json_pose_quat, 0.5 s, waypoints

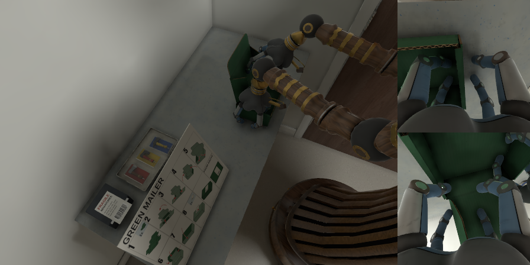R 698 -105 117, 43 37 -82, 44 72 55, 90, tips 0 -53 179, 54 0 178, 10 56 179, -54 -3 179. L 595 60 22, -1 10 -99, -87 49 6, 68, tips 0 39 179, 40 -13 176, 5 -49 177, -38 0 178. Base. Camera 274 614 972, 40 -31 -86, -70 -71 -7
{"right": {"position": [0.698, -0.105, 0.117], "rotation": [0.158, 0.282, 0.913, 0.250], "gripper": 0.090, "thumb": [0.000, -0.053, 0.179], "index": [0.054, 0.000, 0.178], "middle": [0.010, 0.056, 0.179], "ring": [-0.054, -0.003, 0.179]}, "left": {"position": [0.595, 0.060, 0.022], "rotation": [0.023, -0.502, 0.863, 0.045], "gripper": 0.068, "thumb": [0.000, 0.039, 0.179], "index": [0.040, -0.013, 0.176], "middle": [0.005, -0.049, 0.177], "ring": [-0.038, 0.000, 0.178]}, "base": [0.000, 0.000, 0.000]}

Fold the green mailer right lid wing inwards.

{"right": {"position": [0.664, -0.149, 0.115], "rotation": [-0.013, 0.268, 0.933, 0.240], "gripper": 0.088, "middle": [-0.001, 0.054, 0.179], "ring": [-0.053, 0.000, 0.179]}, "left": {"position": [0.590, 0.065, 0.005], "rotation": [0.019, -0.503, 0.861, 0.072], "gripper": 0.087, "index": [0.066, -0.010, 0.181], "middle": [0.002, -0.067, 0.183]}}
